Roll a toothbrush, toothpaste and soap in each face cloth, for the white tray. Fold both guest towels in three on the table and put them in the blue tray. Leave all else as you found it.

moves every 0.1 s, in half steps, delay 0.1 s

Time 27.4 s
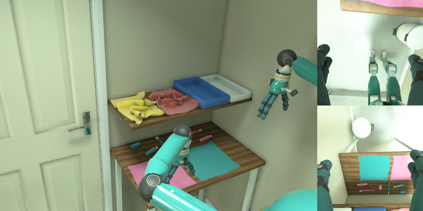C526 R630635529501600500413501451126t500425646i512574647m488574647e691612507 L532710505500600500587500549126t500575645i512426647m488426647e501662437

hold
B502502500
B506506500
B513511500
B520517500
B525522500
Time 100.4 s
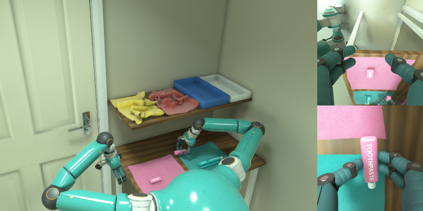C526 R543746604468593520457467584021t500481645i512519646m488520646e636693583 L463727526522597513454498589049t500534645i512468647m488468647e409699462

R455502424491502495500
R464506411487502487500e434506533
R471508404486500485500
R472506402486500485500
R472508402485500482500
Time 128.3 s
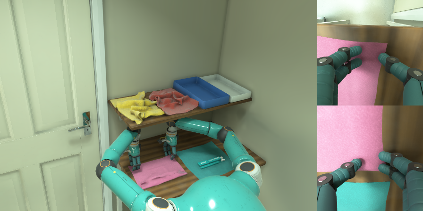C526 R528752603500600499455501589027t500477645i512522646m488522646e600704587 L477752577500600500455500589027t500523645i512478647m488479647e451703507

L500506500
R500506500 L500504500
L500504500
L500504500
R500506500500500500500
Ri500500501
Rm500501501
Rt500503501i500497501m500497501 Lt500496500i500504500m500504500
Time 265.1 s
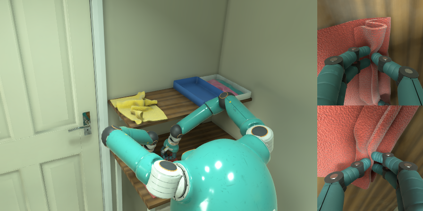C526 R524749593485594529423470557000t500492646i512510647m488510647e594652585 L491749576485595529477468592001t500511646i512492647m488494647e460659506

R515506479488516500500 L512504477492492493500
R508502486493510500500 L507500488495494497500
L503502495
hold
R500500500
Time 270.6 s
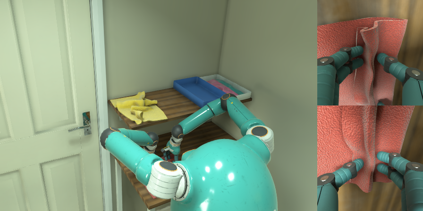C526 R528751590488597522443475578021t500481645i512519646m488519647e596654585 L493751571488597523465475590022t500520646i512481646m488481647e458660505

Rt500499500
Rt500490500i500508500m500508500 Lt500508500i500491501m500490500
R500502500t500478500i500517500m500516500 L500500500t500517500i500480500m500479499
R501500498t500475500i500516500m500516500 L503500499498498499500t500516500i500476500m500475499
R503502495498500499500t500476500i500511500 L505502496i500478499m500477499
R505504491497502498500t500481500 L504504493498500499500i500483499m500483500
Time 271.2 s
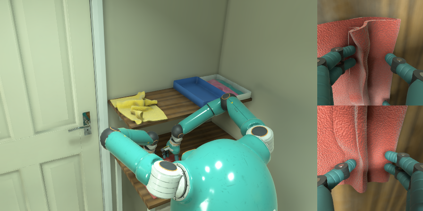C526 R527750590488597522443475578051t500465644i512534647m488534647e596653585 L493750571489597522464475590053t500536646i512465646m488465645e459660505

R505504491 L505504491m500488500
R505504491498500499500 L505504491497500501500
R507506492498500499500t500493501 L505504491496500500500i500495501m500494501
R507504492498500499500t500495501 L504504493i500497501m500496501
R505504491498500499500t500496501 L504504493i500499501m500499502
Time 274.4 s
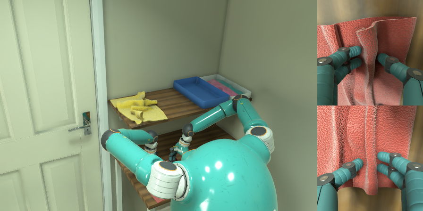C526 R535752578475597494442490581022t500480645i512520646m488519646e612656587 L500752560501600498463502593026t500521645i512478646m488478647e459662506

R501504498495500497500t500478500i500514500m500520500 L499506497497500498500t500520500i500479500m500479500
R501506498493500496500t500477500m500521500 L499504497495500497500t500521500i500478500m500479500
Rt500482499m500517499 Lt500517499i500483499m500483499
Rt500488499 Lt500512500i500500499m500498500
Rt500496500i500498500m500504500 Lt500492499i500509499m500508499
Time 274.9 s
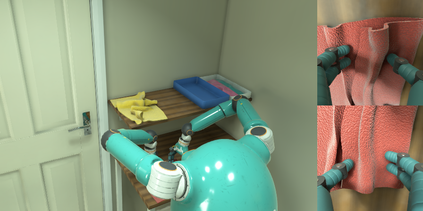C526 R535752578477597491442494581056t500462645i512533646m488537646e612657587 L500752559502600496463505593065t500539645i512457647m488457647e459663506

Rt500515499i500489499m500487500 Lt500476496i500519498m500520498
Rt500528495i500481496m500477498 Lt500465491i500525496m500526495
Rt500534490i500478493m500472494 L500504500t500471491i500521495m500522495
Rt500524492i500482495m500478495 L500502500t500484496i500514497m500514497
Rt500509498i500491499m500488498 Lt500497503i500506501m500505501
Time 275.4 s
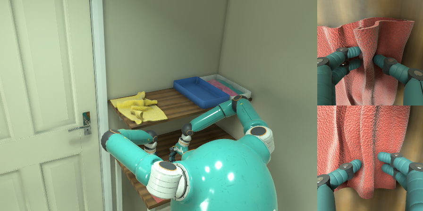C526 R535752578477597491442494581019t500483640i512517643m488523644e612657587 L500753560502600496463505593012t500510638i512481643m488481643e459663506

R500500500t500499503i500497502m500497502 Lt500504505i500500502m500500502
Rt500497504i500500502m500501502 Lt500505504i500499502m500499502
Rt500496503i500501502m500502502 Lt500503503i500500501m500500501
Rt500497503 Lt500503502i500499501m500499501
Rt500497502 Lt500503502i500499501m500499501
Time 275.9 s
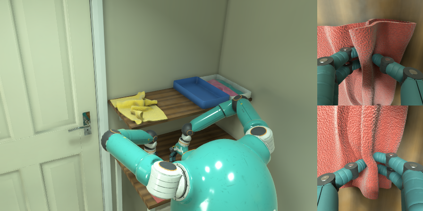C526 R535752578477597491442494581012t500485642i512513645m488516644e612657587 L500753560502600496463505593012t500512643i512482645m488482645e459663506

Rt500497502i500501501
Rm500502501 Lt500503502
hold
Rt500498501m500502502
Lt500503501
Rt500497501i500501501m500502501 Li500499501m500499501
R500498500t500494501i500505501m500506501 L500498500t500508502i500496501m500496501
R500496500t500488501i500512501m500512501 L500494500502500501500t500515502i500491501m500491501
R500492500506500501500t500487501i500515500m500514501 L500490500507500504500t500517501i500489500m500489500
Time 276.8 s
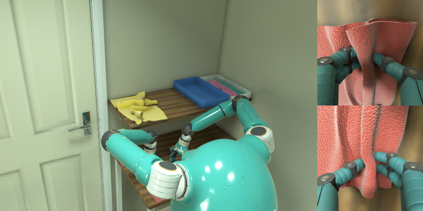C526 R535752578477597491442494581018t500481645i512516646m488517646e612656587 L500752559502600496463505593017t500515644i512480647m488480646e459663506

R501488498509500505500t500489501m500512501 L500488500512500503500t500514500m500491500
R500484500504504512500t500492500m500507500 L498482499520498498500t500509500
R500482500501506514500t500497500m500502500e527488498 L497480498524496491500t500503500
R499480502500508516500t500500499e530488497 L494478499526496488500
R498478503499508518500t500501500 L493478500525498485500t500499500
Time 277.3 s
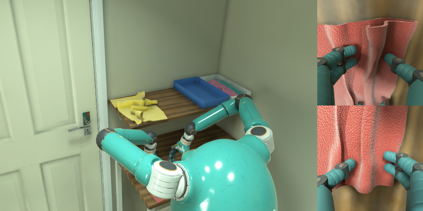C526 R535748578470595495445487582047t500466646i512530647m488532647e616654587 L499748560503599510462492592046t500533645i512469647m488469647e454659501

R498480508495506520500t500501500 L491478504523498477500
R496478514494504522500 L488478509518496469500
R496478514493502524500 L487480511516496465500
R496480511492502521500 L485482510514498469500
R498488508495502513500 L490490506509498482500
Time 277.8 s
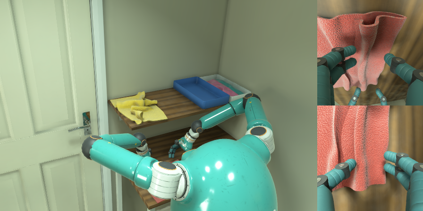C526 R534742580452588494452480585046t500468645i512531647m488531647e626654585 L497742562525592529456484588046t500532645i512469647m488469647e443660487

hold
R500502500 L502500501
hold
R497504505t500505500i500495500m500495500 L496502507499500497500t500495500i500505500m500505500
R491508523495504501500 L482508526496498491500
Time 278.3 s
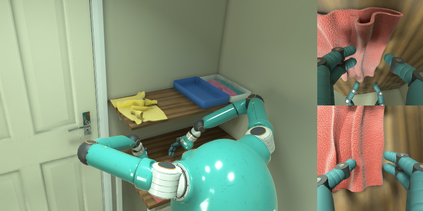C526 R533740581447585492454480586046t500468645i512531647m488531647e629654585 L496740563532589533453484587046t500532645i512469647m488469647e441662483

R486516536489506503500t500505500i500495500m500495500 L471518541491494488500t500495500i500505500m500505500
R488528535487506502500t500505499i500497499m500496499 L471530541480494486500t500496499i500503499m500503499
R496536523491506499500t500501500i500499500m500499500 L479534532474496485500t500499500i500501500m500501500
R500534512492504498500t500506499i500495499m500495499e486518503 L489532519478496487500t500494499i500505499m500505499
R501528503495502497500t500500501i500500501m500500501e487514502 L493530508481496489500t500500501i500500501m500500501
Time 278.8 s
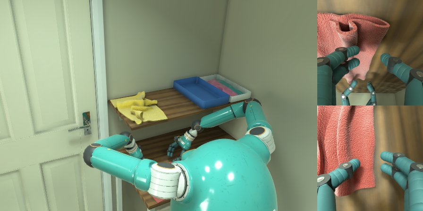C526 R531746588446583488458486590033t500475645i512525646m488525646e626661585 L491746571541588523450501586034t500526645i512475646m488475646e445670490

R500526500495500497500 L496530502482498491500
R498522499495500497500m500501500 L498524503484498492500i500499501m500499501
R500514500t500499500 L499516502
R500504500
L501504498500500500500i500501500
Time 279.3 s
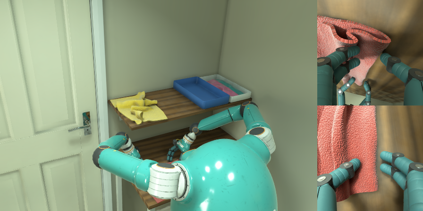C526 R531752588448584484458492590032t500475646i512525647m488524646e624665586 L490752572548587510448518584033t500526646i512475647m488475647e452676496

Rt500499500
hold
L498500499t500497499i500501500m500502499
L499490497t500487496i500509498m500510497
L503484499t500477491i500517495m500518494
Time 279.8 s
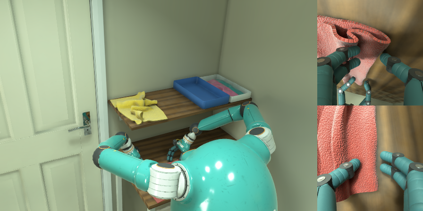C526 R531752588448584484458492590032t500475645i512525647m488524646e624665586 L490751572548587510448519584030t500524645i512476646m488477646e452676496

L510486511t500475489i500521493m500520493
Rt500499500 L515498518t500485494i500513496m500513496
R500502500 L511512516t500498501i500504500m500504501
R500504500t500498500 L507520509t500502503i500502501m500497503
Lt500504503i500501501m500496503
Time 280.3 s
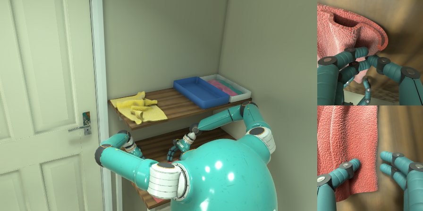C526 R531752588448584484458491590033t500475645i512525647m488524646e624665586 L492751574548587510448519584000t500505640i512489644m488494642e453676498

Lt500504503i500500501m500496502
L500502500t500504503i500499501m500496502
Lt500504502
Li500498501
Lt500502501m500498501
Rt500499501
Lt500502501
Rt500501501i500496500m500497501 Lt500500501
Rt500504500i500494499m500496500 Lt500497499i500501501m500502500
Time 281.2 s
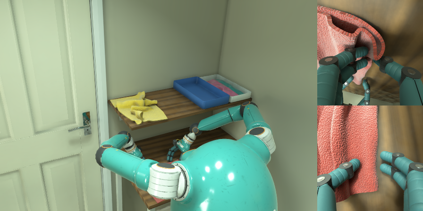C526 R531752588448584484458492590032t500475645i512525647m488524646e624665586 L492752575548587510448518584006t500512645i512489645m488489646e454677498

Rt500505500i500494500m500495500 Lt500493498i500503500m500504499
Rt500505500i500495500m500495500 Lt500496501i500501502m500503501
Rt500505500i500495500m500495500 Li500501501m500503501
Rt500505500i500495500m500495500 Lt500498501i500502501m500503501
Rt500505500i500495500m500495500 Lt500495500i500503501m500504500
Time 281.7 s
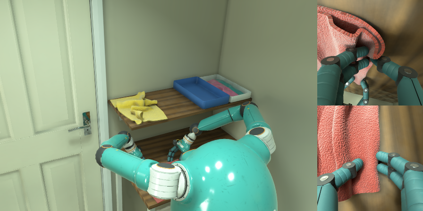C526 R531752588448584484458492590020t500480646i512517647m488518647e624665586 L492752574548587510448518584000t500508645i512490646m488492646e454677498

Rt500505500i500495500m500495500 Lt500495500i500504501m500505500
Rt500505500i500495500m500495500 Lt500494500i500499500m500505500
Rt500505500i500494500m500494500 Lt500498499m500505500
Rt500506500i500494500m500494500 Lt500494497i500505498m500502499
Rt500502499i500494499m500493499 Lt500491496i500509498m500504498
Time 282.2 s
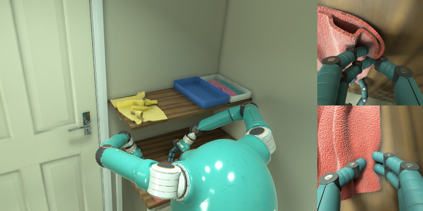C526 R531752588448584484458492590009t500485646i512511647m488513648e624665586 L492752575548587510448518584000t500506647i512489647m488497647e454677498

R499502502t500501499i500493499m500492499 Lt500489495i500510498m500506497
Ri500493499m500491498 Li500510497
Rm500491498 Lm500505497
Rt500505499i500497499m500495498
Rt500509497i500496498m500493497
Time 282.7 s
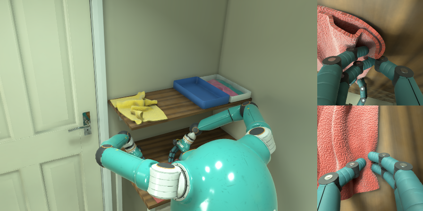C526 R531752588448584484458491590005t500484646i512504647m488509648e624665586 L492752575548587510448518584000t500506646i512490647m488499646e454677498

Rt500512495i500493496m500490495
hold
Rt500508497m500491496
hold
hold
hold
R500504500
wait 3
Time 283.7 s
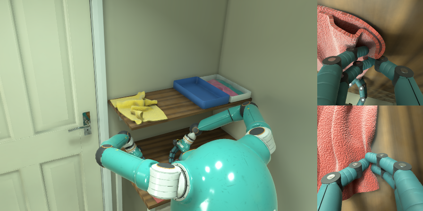C526 R531752588448584484458491590000t500490645i512500645m488508647e624665586 L492751575548587510448518584000t500506646i512490647m488499646e454677498

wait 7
R500494500 L501496498509502505500
R501484498 L503488495517504510500
R501472494505498503500 L506476490525504513500
R502466489513498505500t500505498i500499500m500492497 L509468485530504516500
R504466486514498504500 L512466479532504517500e464450462
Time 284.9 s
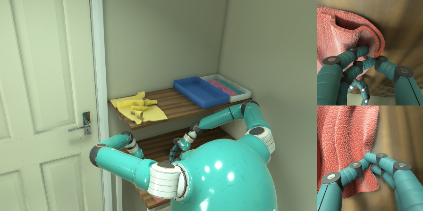C526 R531748587447584486458488590000t500491644i512499644m488508647e625663586 L493748573541589522449502586000t500506646i512490647m488499646e449673494

R506468485512496503500 L514470476530504516500e471450466
R509470485509498501500i500498499 L515470474527504516500
R509472482504500500500m500491496 L518472474523504516500
R507482488502500501500t500506497 L513480482513504510500
L504494493
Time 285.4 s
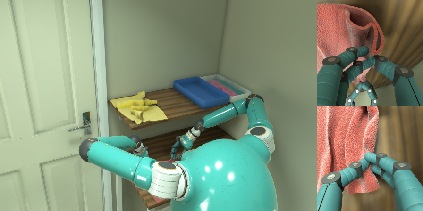C526 R533739583446584493457479588000t500491644i512499645m488508647e629654585 L497740567529586542455473585000t500506646i512490647m488499646e442660485

Ri500498499 L500502500500500500500
hold
hold
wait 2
R498502499
hold
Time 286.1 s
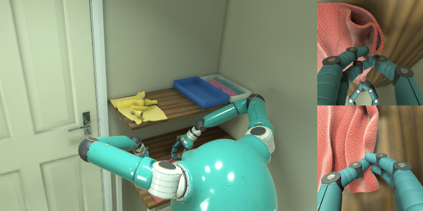C526 R533739583446584493457479588000t500491644i512499645m488508647e630653585 L497739567529586543455473585000t500506646i512490647m488499646e441660485

R501502498
L500500500
hold
hold
hold
R507472488507500500500 L509472482506500506500
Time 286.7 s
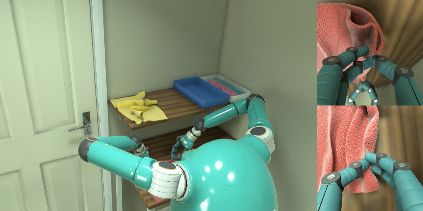C526 R533739583446584493457479588000t500491644i512499645m488508647e629654585 L497739567529586543455473585000t500506646i512490647m488499646e441660485

R514442473514498499500e520452491 L519442465510498511500
R519426465512498496500 L524428456507498509500
R521432461505498491500 L525432454498498503500e493452480
R519436465500500488500 L525436459491500499500e498448487
R518438466498502487500 L523438462486500496500e502450489
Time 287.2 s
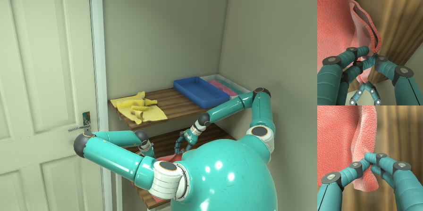C526 R537724575449586499455474585000t500491644i512499644m488508647e634643582 L502724557523586546455467583000t500506646i512490647m488499646e439651480

R517444468497502489500 L520444466487500499500e502456492
R514450473497500493500 L516450473492500502500
R508472486498500496500 L509474485
R502490497 L505492496498500499500
L502500501
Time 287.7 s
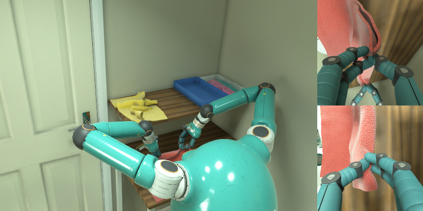C526 R541712569455589498454478586000t500491644i512499644m488508647e637635579 L506712550523589539455474585000t500506646i512490647m488499646e439640478

L499500502
hold
hold
R500500500
hold
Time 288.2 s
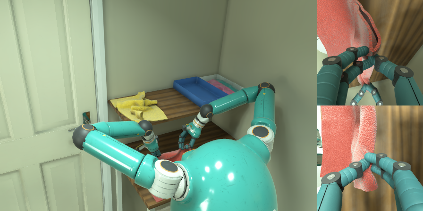C526 R541712569455589498454479586000t500491644i512499644m488508647e637635579 L506712550524589539455474586000t500505646i512490647m488499646e439641477

R499498502
hold
R500500500
hold
hold
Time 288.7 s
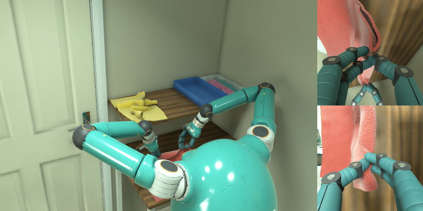C526 R541712569455589498454479586000t500491644i512499644m488508647e637635579 L506712551524589539455474586000t500505646i512490647m488499646e439641477

hold
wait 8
R485512526511500504500 L486512524512500507500
R469524552523500512500 L473526549522500513500
R465538563529500515500 L467538559527500514500
R466546566527500516500t500506498 L466546561525500513500e501542514
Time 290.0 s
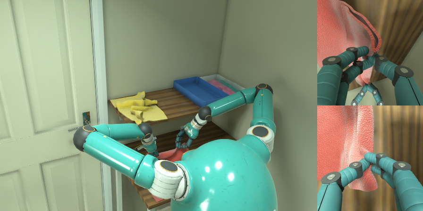C526 R536716577450586508455467583000t500491644i512499644m488508647e635637581 L502716557519586548457463582000t500506646i512490647m488499646e439643479

R465556567523500516500 L465556563522500511500e503550518
R466562566518498513500 L465562563521500508500e504558516
R468572562509498508500 L466572557513502501500e506560517
R469574560503498507500 L469574556e512552523
R472578555495498504500 L472578551497502493500e520540533
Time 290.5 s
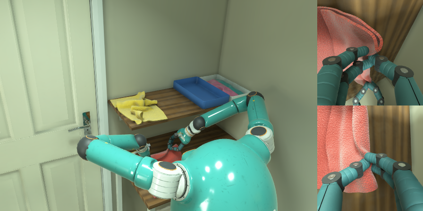C526 R528730593442579519459451576000t500492644i512499644m488508647e628650585 L494730573514578561460448576000t500506646i512490647m488499646e441657484

R479572548491496504500 L477574542492502490500e525524536
R487544530493498503500 L485544526492500493500e518512525
hold
L498500499500500500500
hold
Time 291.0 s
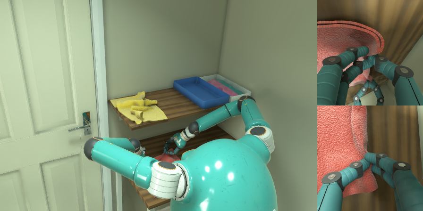C526 R523744602439578514458453578000t500492644i512499644m488508647e620657586 L489745582519580557458454578000t500506646i512490647m488499646e445663490

hold
hold
R497508505497498501500 L496508507495500497500
R495514509 L493514512491500495500
R495510509497500501500e483492501 L496510511493500496500
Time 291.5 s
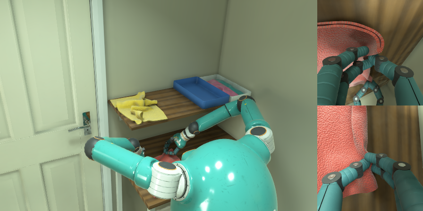C526 R523745602439578514458454578000t500492644i512499644m488508647e619657586 L489745582520580556458455579000t500506646i512490647m488499646e445662491

R498504503 L497504505
hold
hold
hold
hold
R500498500t500503498i500501500m500493497 L499500502t500492496i500507498m500502499
